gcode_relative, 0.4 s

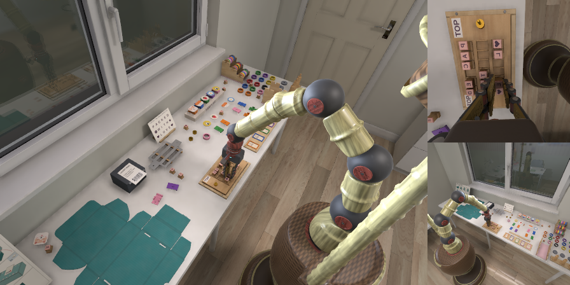R 526 73 60, -1 0 -100, -95 -32 1, 17. Base. Camera 21 688 1085, 50 -48 -72, -64 -77 7

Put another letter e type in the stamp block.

G91 G1 X0.1 Y-0.3 Z-6.8 A0.0 B0.0 C0.0 S11.5
